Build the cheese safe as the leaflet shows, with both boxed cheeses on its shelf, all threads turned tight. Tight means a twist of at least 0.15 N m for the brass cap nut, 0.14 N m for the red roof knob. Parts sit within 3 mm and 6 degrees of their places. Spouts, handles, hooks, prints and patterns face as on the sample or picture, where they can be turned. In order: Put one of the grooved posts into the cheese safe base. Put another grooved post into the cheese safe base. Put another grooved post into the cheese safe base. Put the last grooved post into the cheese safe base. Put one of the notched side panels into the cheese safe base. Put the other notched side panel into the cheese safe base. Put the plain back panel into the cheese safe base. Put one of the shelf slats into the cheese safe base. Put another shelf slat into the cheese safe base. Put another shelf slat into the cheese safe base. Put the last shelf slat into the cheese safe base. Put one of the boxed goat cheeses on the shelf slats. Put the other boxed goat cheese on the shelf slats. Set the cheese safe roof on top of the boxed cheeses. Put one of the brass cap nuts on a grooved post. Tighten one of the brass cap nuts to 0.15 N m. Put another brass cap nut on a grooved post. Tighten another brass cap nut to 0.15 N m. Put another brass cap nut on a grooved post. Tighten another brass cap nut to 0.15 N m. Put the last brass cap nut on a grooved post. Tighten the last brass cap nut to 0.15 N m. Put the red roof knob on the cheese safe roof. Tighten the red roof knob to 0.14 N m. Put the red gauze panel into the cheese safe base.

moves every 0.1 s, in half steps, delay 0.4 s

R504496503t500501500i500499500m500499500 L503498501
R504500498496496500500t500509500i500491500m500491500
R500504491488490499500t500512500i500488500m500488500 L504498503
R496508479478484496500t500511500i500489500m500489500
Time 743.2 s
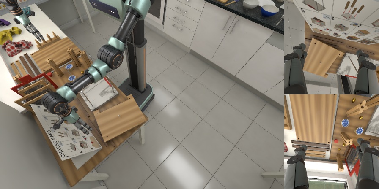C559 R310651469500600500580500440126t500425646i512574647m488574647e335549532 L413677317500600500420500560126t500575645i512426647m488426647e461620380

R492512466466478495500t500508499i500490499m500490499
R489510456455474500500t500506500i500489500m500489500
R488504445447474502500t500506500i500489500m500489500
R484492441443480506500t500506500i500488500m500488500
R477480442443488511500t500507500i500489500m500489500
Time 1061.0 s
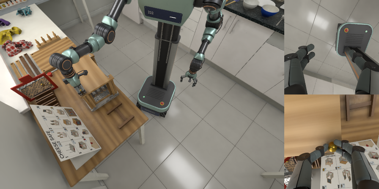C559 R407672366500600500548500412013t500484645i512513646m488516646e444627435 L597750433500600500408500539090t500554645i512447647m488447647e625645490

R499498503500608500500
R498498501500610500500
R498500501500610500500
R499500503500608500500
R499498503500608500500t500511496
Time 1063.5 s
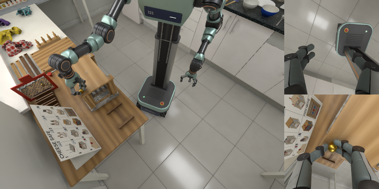C559 R406672365500600500525500597014t500484645i512513646m488516646e444625434 L597750432500600500408500539090t500554645i512447647m488447647e625645490

R502498504500390500500t500494500i500507500m500505500
R502498504500392500500t500496500
R502496504500392500500i500505500
R502496504500390500500m500502501
R502498504500390500500
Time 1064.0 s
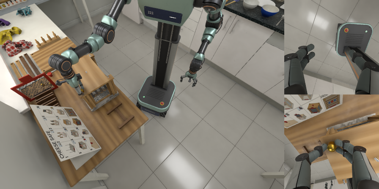C559 R407672365500600500448500585021t500480645i512517646m488519646e444625434 L597750432500600500408500539090t500554645i512447647m488447647e625645490

R500498504500392500500
R500498504499390498500
R500498504500390500500
R500498504500390500500
R500498504500390500500
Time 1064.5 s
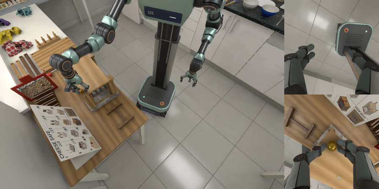C559 R407672365500600501400500499030t500476645i512523646m488523647e444626434 L597750432500600500408500539090t500554645i512447647m488447647e625645490

R498498505500388500500
R497498504500392500500
R499498503500390500500
R498498501500392500500
R498498501500388500500
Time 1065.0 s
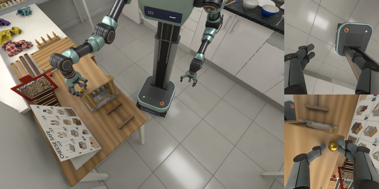C559 R407672366499600500450500413031t500476645i512523646m488524647e444627435 L597750432500600500408500539090t500554645i512447647m488447647e625645490

R498498501500390500500
R500498500500388500500
R500496500500392500500
R500498500500392500500
R500498500500390500500
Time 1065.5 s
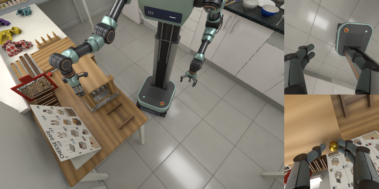C559 R406672366500600500548500412031t500476645i512523646m488524647e444627435 L597750432500600500408500539090t500554645i512447647m488447647e625645490

R500498500500392500500
R502496499500390500500
R503496501500390500500
R503498501500398500500
R503500501500438500500
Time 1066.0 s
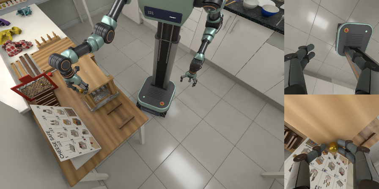C559 R406673365500600500600500498031t500476645i512523646m488524647e443626435 L597750432500600500408500539090t500554645i512447647m488447647e625645490

R501498502498478501500
hold
R502498504500500500500
Rt500504500i500497500m500495499
R501498502500504500500t500505500i500496500
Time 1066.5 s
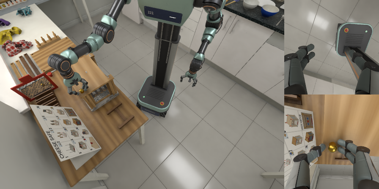C559 R406672365501600500567500575031t500476645i512523646m488524647e443625434 L597750432500600500408500539090t500554645i512447647m488447647e625645490

R501498502500506500500m500495500
Rt500505500i500496500m500496500
R501498502t500504500i500496500m500496500
Rm500496500
R501498502500508500500t500501500i500501500m500499500
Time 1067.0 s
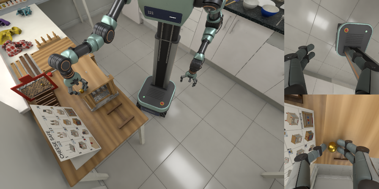C559 R406672365500600500564500577025t500479645i512521646m488521646e443625434 L597750432500600500408500539090t500554645i512447647m488447647e625645490

R501498502500546500500t500507497i500497499m500495498
R499498503500588500500t500511495i500493497m500491496
R500498504500606500500i500493498
R501498506500610500500t500511496i500492498m500491497
R501496506500610500500t500512496i500492498m500490497
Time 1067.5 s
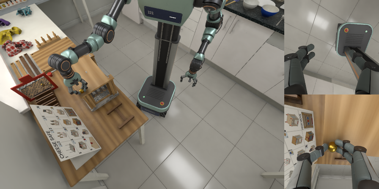C559 R406672365500600500567500574018t500483646i512517646m488518647e443625434 L597750432500600500408500539090t500554645i512447647m488447647e625645490

R501496506500608500500t500513495i500491497
R503496505498610501500t500511495i500493497
R502498504498612501500t500510496m500491497
R502498504500608500500t500511495m500490496
R502496504500612500500t500509496i500494498m500492497
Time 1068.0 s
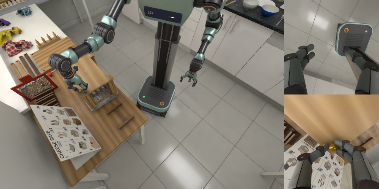C559 R406673365500600500599500489014t500485645i512515646m488516646e443626435 L597750432500600500408500539090t500554645i512447647m488447647e625645490

R504496503500614500500
R504496503500610500500t500508496
R501496502500610500500
R501496502500608500500
R501496502500610500500t500511496i500493498m500491497
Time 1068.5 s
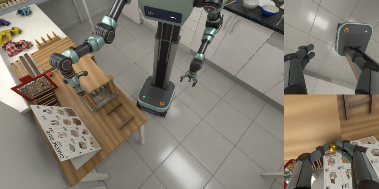C559 R407673366500600500541500409014t500485645i512516646m488516646e444627435 L597750433500600500408500539090t500554645i512447647m488447647e625645490

R501496502500610500500t500514494i500491496m500489496
R501496502500610500500t500516493i500489496m500488495
R500496500500612500500m500487495
R500496500500612500500m500488495
R498496501498610501500m500488496
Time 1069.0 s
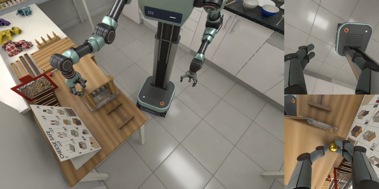C559 R407673366500600501442500419014t500485645i512516646m488516646e444627435 L597750432500600500408500539090t500554645i512447647m488447647e625645490

R498496501500608500500
R499496503500610500500
R499496503501612502500
R497496504500610500500t500515494i500491497m500489496
R497496504500610500500t500514494
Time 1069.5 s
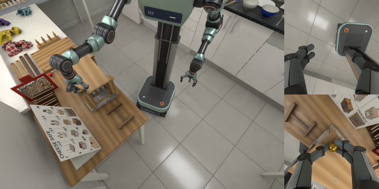C559 R408673365500600500400500509013t500485645i512515645m488515646e444626434 L597750432500600500408500539090t500554645i512447647m488447647e625645490

R497496504500610500500
R497496504500612500500i500492497m500490496
R497496504500602500500
R500496504500564500500t500513494i500493497
hold
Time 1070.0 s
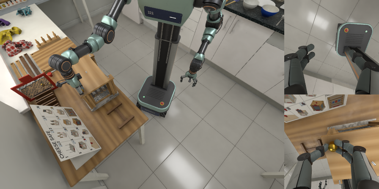C559 R407673364501600500456500590013t500485645i512515645m488515646e444625434 L597750432500600500408500539090t500554645i512447647m488447647e625645490

R500496504500504500500t500511496i500495498m500492497
Rt500512495i500493498m500491497
Rt500513494i500492497m500490496
R502496504500498500500t500510496i500494498m500492497
R502496504500492500500t500503499i500498499m500497499
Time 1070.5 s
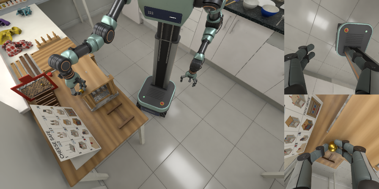C559 R407673364501600500526500597013t500485645i512515645m488516646e444625434 L597750432500600500408500539090t500554645i512447647m488447647e625645490

R502494504500478500500t500499500i500501500m500501500
R502494504500444500500t500498500i500502500m500502500
R502496504500408500500t500497500i500503500m500504500
R504498503500392500500t500497500i500504500m500504500
R504500503500392500500t500494499i500505500m500505500
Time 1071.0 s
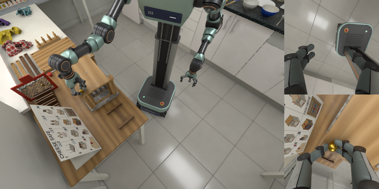C559 R407673365501600500522500598015t500484645i512515646m488516646e444625434 L597750432500600500408500539090t500554645i512447647m488447647e625645490

R504500503500390500500t500495500i500504501
R504498503500392500500i500503501
R502498504500390500500i500502501
R503498505500390500500
R503498505500390500500i500501500
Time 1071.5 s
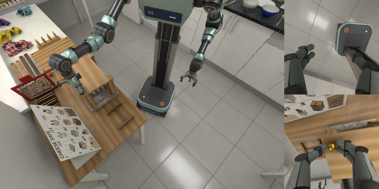C559 R407672365501600501439500579026t500478645i512520646m488521646e444625434 L597750432500600500408500539090t500554645i512447647m488447647e625645490

R500498504499392498500
R500496504499390498500i500501500
R500496504500392500500
R500498504500392500500
R499498503500390500500
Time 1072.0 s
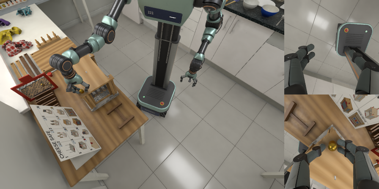C559 R407672365500600501401500487030t500476645i512523647m488523646e444626434 L597750432500600500408500539090t500554645i512447647m488447647e625645490

R497498504500392500500
R497498504500392500500
R499498503500390500500
R499498503499390498500
R498498501499390498500
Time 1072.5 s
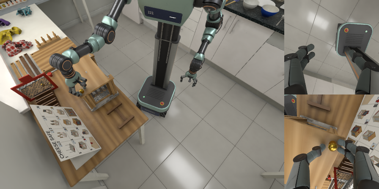C559 R407672366499600501460500409031t500476645i512523647m488523646e444627435 L597750432500600500408500539090t500554645i512447647m488447647e625645490

R498498501500392500500
R500498500498394501500
R500498500500392500500
R500498500500390500500
R500496500500392500500
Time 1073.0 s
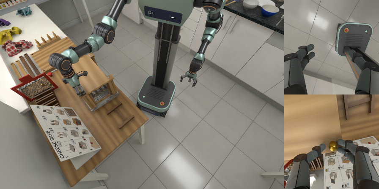C559 R406672366500600500559500419031t500476645i512523647m488523646e444627435 L597750432500600500408500539090t500554645i512447647m488447647e625645490

R500496500498392501500
R502498499498390501500
R503498501500392500500
R503498501500398500500
R503498501500436500500
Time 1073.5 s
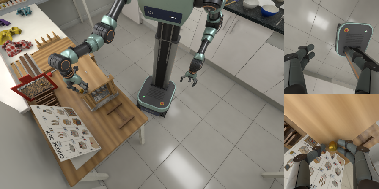C559 R406672365500600500600500508031t500476645i512523647m488523646e443626435 L597750432500600500408500539090t500554645i512447647m488447647e625645490

R501498502500476500500
hold
hold
hold
hold
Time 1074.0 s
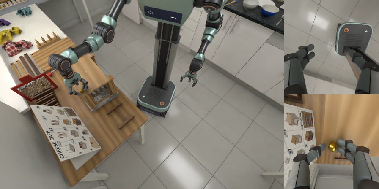C559 R406672365501600500564500577031t500476645i512523647m488523646e443625434 L597750432500600500408500539090t500554645i512447647m488447647e625645490

R501500502500504500500t500505500i500495500m500496500
R503502501500506500500
Rt500505500i500495500m500496500
Rt500505500i500495500m500496500
Rt500504500i500496500m500496500
R502498504500508500500t500501500i500499500m500499500
R499498503500546500500t500505498i500496498m500497499
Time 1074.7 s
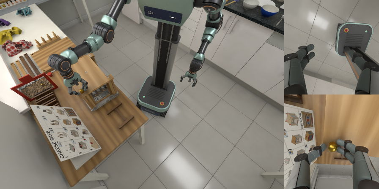C559 R406673365501600500565500576024t500479645i512520647m488520646e443625434 L597750432500600500408500539090t500554645i512447647m488447647e625645490

R499498503500588500500t500512495i500491496m500492497
R500498504500606500500
R500496504500608500500i500491497m500491497
R502496504500610500500m500491497
R502496504501610502500t500510496
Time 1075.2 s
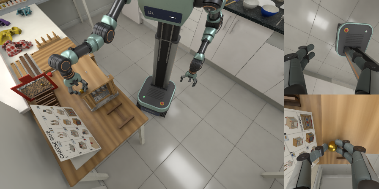C559 R406673365501600500576500565017t500483645i512516647m488517646e443625434 L597750432500600500408500539090t500554645i512447647m488447647e625645490

R502496504501612502500
R502496504498610501500
R502496504498612501500
R502496504500612500500t500511496i500491497m500490497
R501496502500612500500t500513495i500490497m500489496
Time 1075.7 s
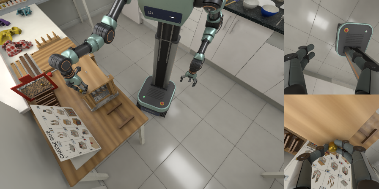C559 R406673365500600500595500469014t500485644i512515646m488516646e444626435 L597750432500600500408500539090t500554645i512447647m488447647e625645490

R501496502500610500500t500511496i500491497m500490497
R501496502500610500500t500512495
R501496502500610500500t500513494i500490496m500489496
R501496502498612501500t500512495i500491497m500490497
R501496502498612501500m500491496
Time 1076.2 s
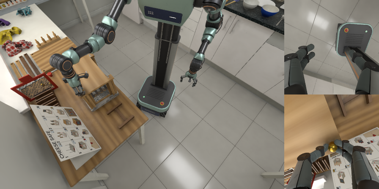C559 R407673366499600500521500402014t500485645i512515646m488516646e444627435 L597750432500600500408500539090t500554645i512447647m488447647e625645490

R501496502500610500500t500511495i500492497
R501496502500608500500
R501496502500612500500t500510496m500492497
R501496502500612500500t500511496
R501496502500610500500
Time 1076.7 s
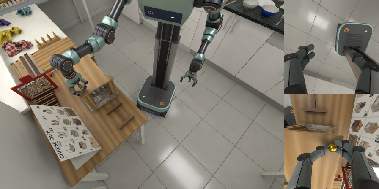C559 R407673365499600500426500433013t500485645i512514646m488516646e444627435 L597750432500600500408500539090t500554645i512447647m488447647e625645490

R501496502500610500500
R501496502500610500500
R499496503500612500500
R499496503500612500500t500509497i500494498m500493498
R499496503500610500500t500507497i500496498m500495498
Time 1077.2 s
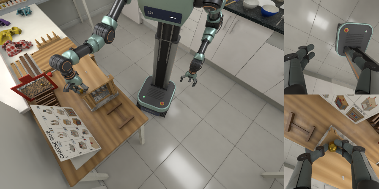C559 R407673365500600501404500530014t500485645i512515646m488516646e444626434 L597750432500600500408500539090t500554645i512447647m488447647e625645490

R499496503500612500500
R499496503500602500500t500506497
R501496502500566500500t500507497i500495499m500494498
R502496504500524500500t500508497m500493498
Ri500493498m500492497
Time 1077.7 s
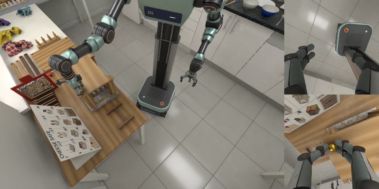C559 R407673364501600500477500597014t500484645i512515646m488516646e444625434 L597750432500600500408500539090t500554645i512447647m488447647e625645490

Rt500509497
Ri500494498
Rt500508497m500493498
Ri500495498m500494498
R504494503
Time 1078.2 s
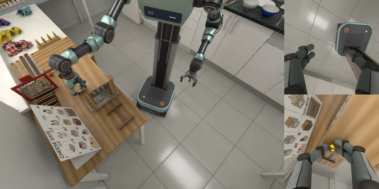C559 R406673365501600500527500596014t500484645i512515646m488516646e443625434 L596750432500600500408500539090t500554645i512447647m488447647e625645490

Rt500507497
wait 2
R504494503500492500500t500504499i500498499m500497499
R504494503500478500500t500501500i500500501m500501500
R504494503500444500500t500499500i500502500m500502500
R505494502498410501500t500498500i500503500m500503500
R504498504500392500500t500497499i500503499m500504500
R503500505500390500500t500494499i500506499m500506500
R501498502500392500500t500495500i500505500m500504500
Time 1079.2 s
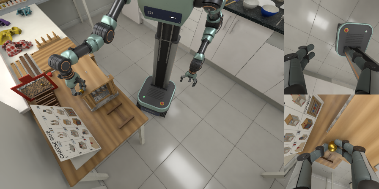C559 R407673365501600500519500598016t500483645i512516647m488516646e444625434 L596750432500600500408500539090t500554645i512447647m488447647e625645490

R502498504500390500500
R502498504498390501500
R503498505498390501500t500499500
R502496504500390500500
R500498504500390500500
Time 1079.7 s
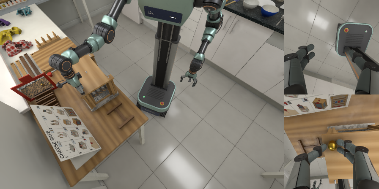C559 R407672365501600501431500573027t500478645i512522646m488522646e444625434 L597750432500600500408500539090t500554645i512447647m488447647e625645490

R500498504500392500500
R498498505500390500500
R500498504500390500500
R500498504500390500500
R500498504500390500500
